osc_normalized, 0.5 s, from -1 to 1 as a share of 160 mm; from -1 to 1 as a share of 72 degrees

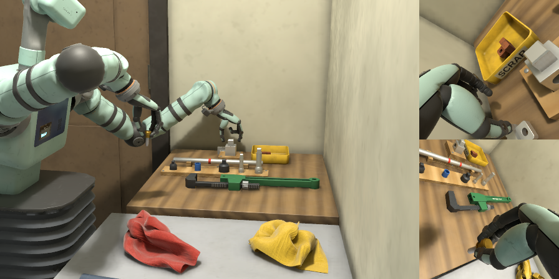R 384 -6 196, 0 0 -100, 81 58 0, 7, tips 13 29 104, 20 48 105, 6 49 105. L 555 519 62, -2 13 -99, -98 -19 0, 29, tips 13 -11 104, 13 -68 106, 5 -37 62. Base. Camera 730 -1292 496, -14 96 -23, 99 14 0

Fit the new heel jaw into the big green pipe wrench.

[0.000, 0.000, 0.000, 0.000, 0.000, 0.000, 1.00, 0.000, 0.000, 0.000, 0.000, 0.000, 0.000, 0.000, 0.000, 0.000, -0.198, 0.077, -0.087, 0.006, 0.001, 0.007, 0.28, 0.000, 0.000, 0.000, 0.000, 0.000, 0.000, 0.000, 0.000, 0.000, 0.000, 0.000, 0.000]
